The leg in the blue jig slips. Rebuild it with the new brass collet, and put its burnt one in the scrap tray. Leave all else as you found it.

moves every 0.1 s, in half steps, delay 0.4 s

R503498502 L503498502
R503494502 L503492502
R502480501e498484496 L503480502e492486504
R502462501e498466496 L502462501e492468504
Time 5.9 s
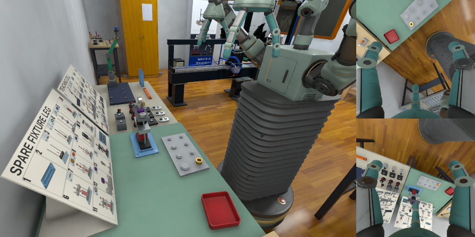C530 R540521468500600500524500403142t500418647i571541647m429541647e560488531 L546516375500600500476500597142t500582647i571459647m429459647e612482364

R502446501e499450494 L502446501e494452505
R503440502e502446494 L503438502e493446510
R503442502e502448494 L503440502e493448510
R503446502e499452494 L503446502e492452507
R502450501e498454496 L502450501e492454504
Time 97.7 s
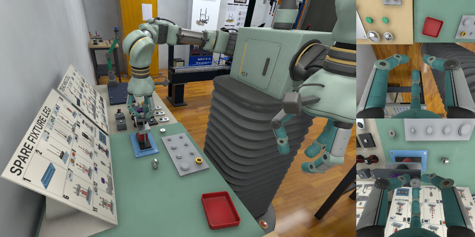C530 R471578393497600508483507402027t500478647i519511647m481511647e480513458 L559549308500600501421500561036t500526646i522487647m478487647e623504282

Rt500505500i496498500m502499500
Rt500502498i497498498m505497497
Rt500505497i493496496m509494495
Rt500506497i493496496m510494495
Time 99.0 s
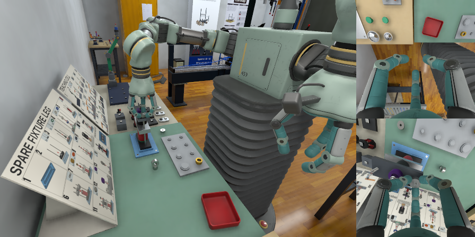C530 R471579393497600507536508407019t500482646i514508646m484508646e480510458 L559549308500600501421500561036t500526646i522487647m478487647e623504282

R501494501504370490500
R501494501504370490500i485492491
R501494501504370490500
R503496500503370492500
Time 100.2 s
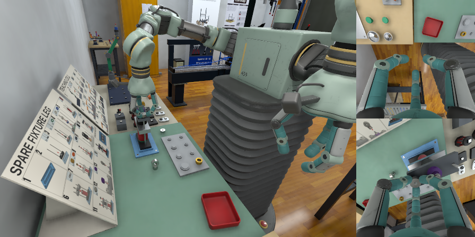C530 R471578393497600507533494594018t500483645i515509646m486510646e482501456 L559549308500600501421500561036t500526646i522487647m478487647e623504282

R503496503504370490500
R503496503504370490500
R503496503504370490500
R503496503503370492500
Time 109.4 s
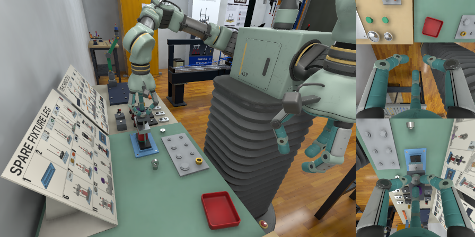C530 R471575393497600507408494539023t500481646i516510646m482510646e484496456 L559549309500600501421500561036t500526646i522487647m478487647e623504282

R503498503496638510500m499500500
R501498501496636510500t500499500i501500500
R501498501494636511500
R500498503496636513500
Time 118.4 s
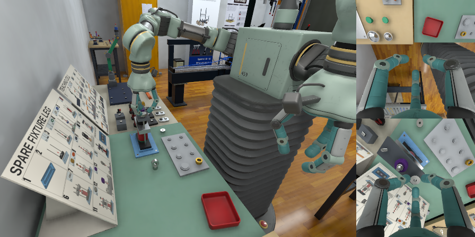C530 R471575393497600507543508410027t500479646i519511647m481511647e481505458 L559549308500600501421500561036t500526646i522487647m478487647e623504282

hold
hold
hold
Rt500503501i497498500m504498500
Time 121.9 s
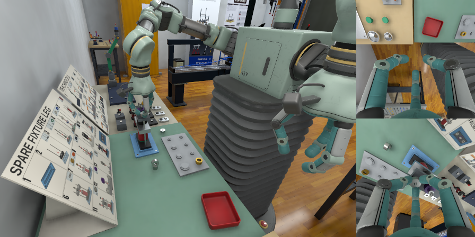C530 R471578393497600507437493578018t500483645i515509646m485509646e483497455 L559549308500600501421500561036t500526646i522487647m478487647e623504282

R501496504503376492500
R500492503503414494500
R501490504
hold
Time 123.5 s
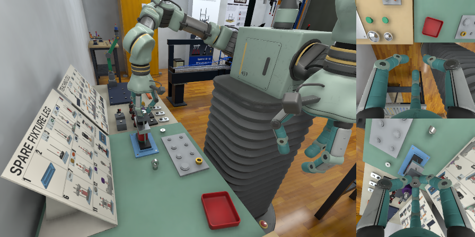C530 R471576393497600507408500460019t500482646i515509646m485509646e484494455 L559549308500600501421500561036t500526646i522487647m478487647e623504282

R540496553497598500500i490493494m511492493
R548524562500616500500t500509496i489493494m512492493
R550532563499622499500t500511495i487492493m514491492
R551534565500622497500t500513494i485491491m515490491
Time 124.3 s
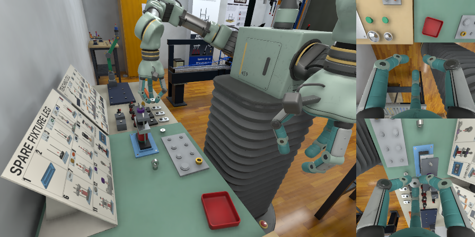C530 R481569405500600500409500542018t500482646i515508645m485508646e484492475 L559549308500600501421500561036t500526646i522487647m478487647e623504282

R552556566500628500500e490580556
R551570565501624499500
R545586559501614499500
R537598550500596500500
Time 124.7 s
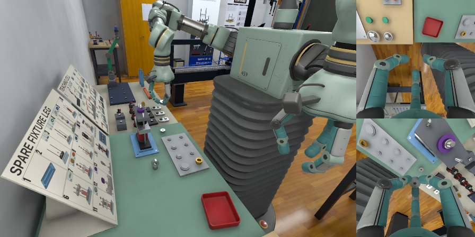C530 R490576416500600500464500593018t500482646i514508645m485508646e483500486 L559549308500600501421500561036t500526646i522487647m478487647e623504282

R529606536500570500500
R521606524500546500500
R510600513500524500500
R504590507
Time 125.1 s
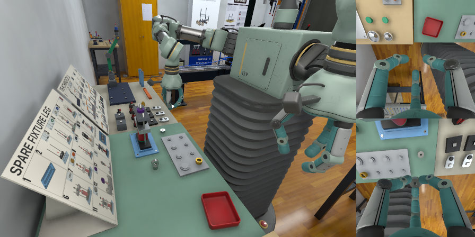C530 R498590427500600500537500593018t500482646i514508645m485508646e481516494 L559549309500600501421500561036t500526646i522487647m478487647e623504282

R503572503
R503552503
R501536501
R501526501
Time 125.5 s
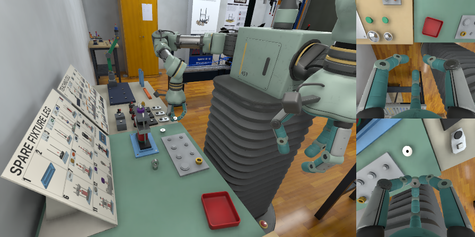C530 R501609431500600500561500579018t500482646i514508645m485508646e482530495 L559549308500600501421500561036t500526646i522487647m478487647e623504282

hold
R501504501
hold
hold
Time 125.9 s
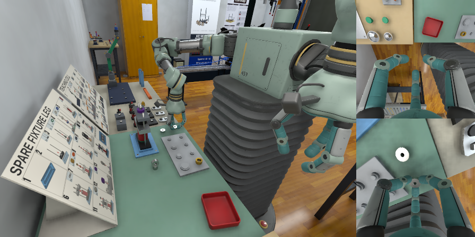C530 R502619431500600500561500579018t500482646i514508645m485508646e482536494 L559549308500600501421500561036t500526646i522487647m478487647e623504282

hold
hold
R501498501500502500500i487491492
R500498500
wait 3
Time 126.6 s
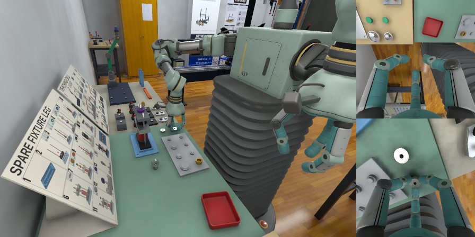C530 R502620431500600500562500579018t500482646i514508645m485508646e482537494 L559549308500600501421500561036t500526646i522487647m478487647e623504282

Rt500509496i491494496m510493495
Rt500502499i498499499m502498499
R501496501t500499500i501500500m499500500
Rt500498500i502501500m498501500
Rt500497500i503501500m497502500
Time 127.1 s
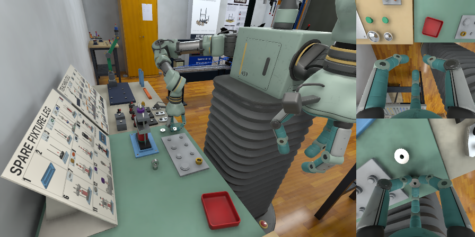C530 R502620431500600500562500578018t500482646i515507645m485508646e482537494 L559549308500600501421500561036t500526646i522487647m478487647e623504282

Rt500495500i504503500m496503500
Rt500494500i505504500m495503500
Ri505504500
Ri503502501m497502500
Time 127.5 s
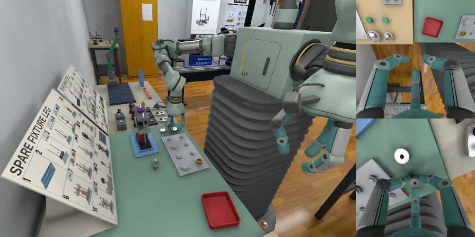C530 R502620431500600500562500578023t500480646i517509646m483509646e482537494 L559549308500600501421500561036t500526646i522487647m478487647e623504282

Ri502501501
R503492503
R503474503
R501452501
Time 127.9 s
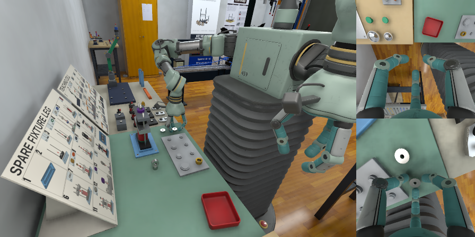C530 R502620431500600500562500578035t500474646i522512646m478512646e482537494 L559549308500600501421500561036t500526646i522487647m478487647e623504282

R500432503
R499418501e497440503
R497404500500498500500
R490394493500494500500
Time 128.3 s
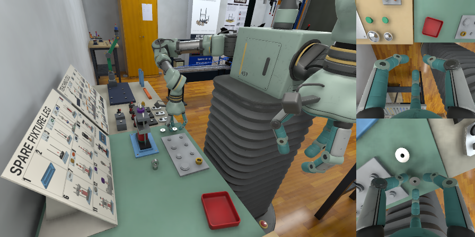C530 R502617431500600500562500578037t500473646i523513647m477513646e482534494 L559549308500600501421500561036t500526646i522487647m478487647e623504282

R480390485500490500500
R468390475500486500500
R454394464500480500500
R442402454500472500500
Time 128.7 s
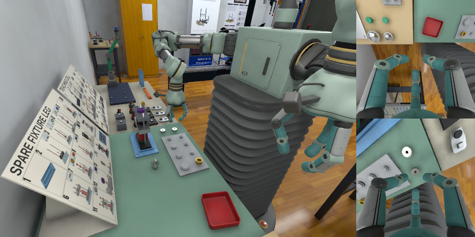C530 R501600431500600500561500579037t500473646i523513647m477513646e482523496 L559549308500600501421500561036t500526646i522487647m478487647e623504282

R428414442500466500500
R418426435500462500500
R409434429500460500500
R408442427500458500500
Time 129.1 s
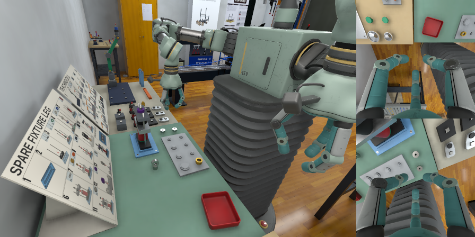C530 R493581424500600500551500586037t500473646i523513647m477513646e482510493 L559549309500600501421500561036t500526646i522487647m478487647e623504282

R412458432500460500500
R425482442500466503500
R453520465500478503500
R479546487
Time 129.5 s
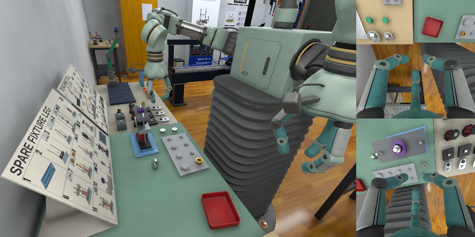C530 R477569412501600500529500596037t500473646i523513647m477513646e482501481 L559549308500600501421500561036t500526646i522487647m478487647e623504282

R496554501
R500544503
R501532504
R503524503
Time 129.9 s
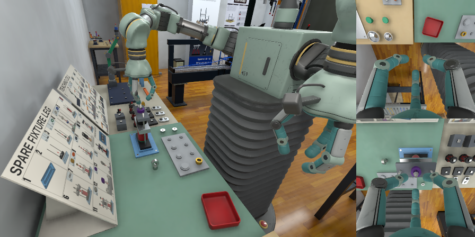C530 R467571403500600501514499599037t500473646i523513647m477513646e481502472 L559550308500600501421500561036t500526646i522487647m478487647e623504282

hold
R501504501
hold
hold
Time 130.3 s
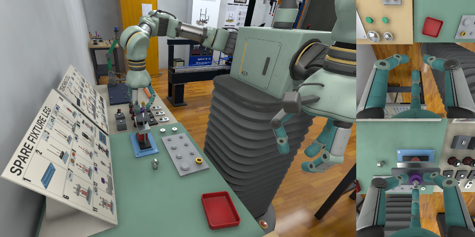C530 R467578404500600500514500599037t500473646i523513647m477513646e480506472 L559549309500600501421500561036t500526646i522487647m478487647e623504282

hold
Rt500504500i496498500m504498500
Rm508496500
Rt500504500i495498500m503498500
Rt500504500i495498500m504498500
Rt500504500i498499500m503498500
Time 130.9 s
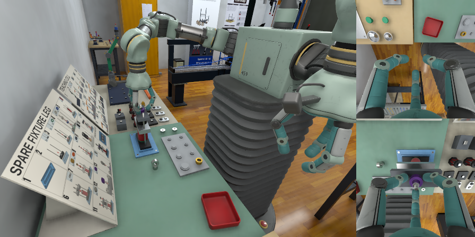C530 R467579403500600500514500599036t500474646i522513647m477513646e480506472 L559549308500600501421500561036t500526646i522487647m478487647e623504282

Rt500501499i497498498m503498499
Rt500503498i493496496m506496497
Rt500506497i490494495m509495495
R501492501
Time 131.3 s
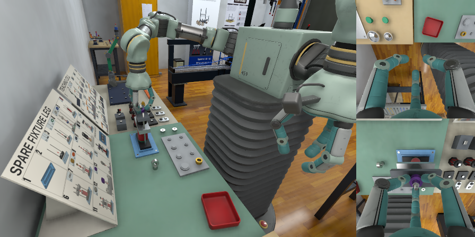C530 R467579403500600500514500599026t500479646i519511647m482510647e480506472 L559549308500600501421500561036t500526646i522487647m478487647e623504282

R501472501
R501450501
R503430503m508497497
R504422499t500506497i490495495m509496496
R512422483t500508497i489494495m510495495
R522434459t500509496i487493494m512494494
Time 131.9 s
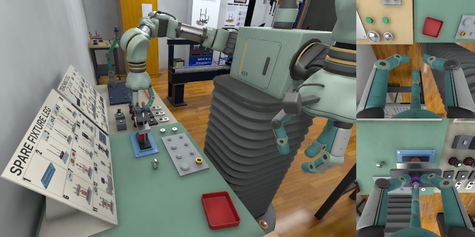C530 R467577403500600500514500599024t500480646i518510646m483509646e480504472 L559549308500600501421500561036t500526646i522487647m478487647e623504282

R540464426
R553490399
R562508382
R563512378
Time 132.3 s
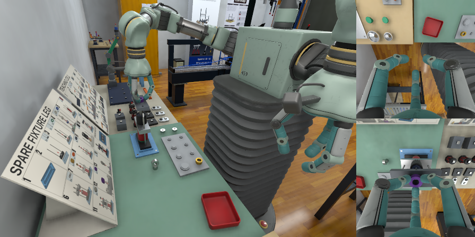C530 R468564402500600500514500599024t500480645i518510646m483509646e482496469 L559549309500600501421500561036t500526646i522487647m478487647e623504282

R565512380
R565516382
R562524388497500500500
R556536394
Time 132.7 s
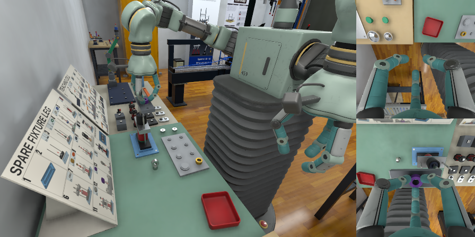C530 R477562383500600501514499599023t500480645i518510646m483509646e485497450 L559549308500600501421500561036t500526646i522487647m478487647e623504282

R549554406
R541572422
R531588445
R521596464
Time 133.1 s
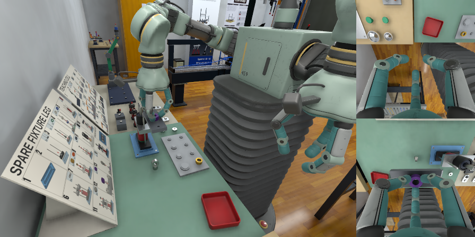C530 R488566361500600501514499599023t500480645i518510646m483509646e491501429 L559549308500600501421500561036t500526646i522487647m478487647e623504282

R512598483499502501500
R507598493
R503598500
R501598501
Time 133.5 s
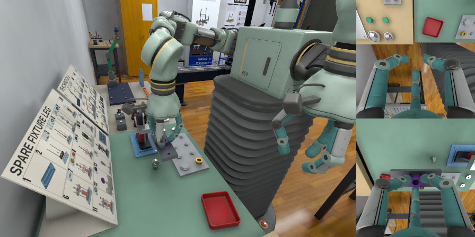C530 R495580347500600500514500599023t500480645i518510646m483509646e497512417 L559549308500600501421500561036t500526646i522487647m478487647e623504282

R503592503
R503582503
R503562503
R501546504
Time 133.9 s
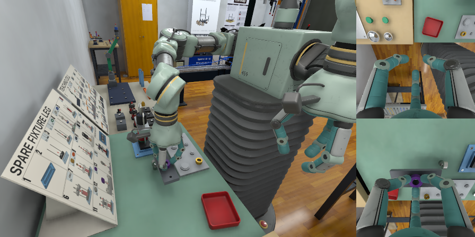C530 R496599345500600500514500599023t500480645i518510646m483509646e498524414 L559549308500600501421500561036t500526646i522487647m478487647e623504282

R501532504
R500522503
hold
R503502503
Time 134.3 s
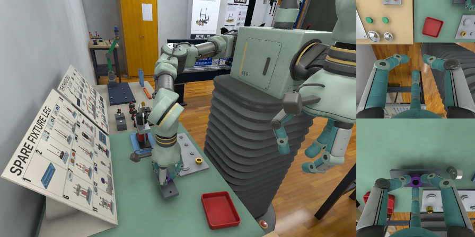C530 R496613345500600500514500599023t500480645i518510646m483509646e499533413 L559549308500600501421500561036t500526646i522487647m478487647e623504282

hold
hold
hold
hold
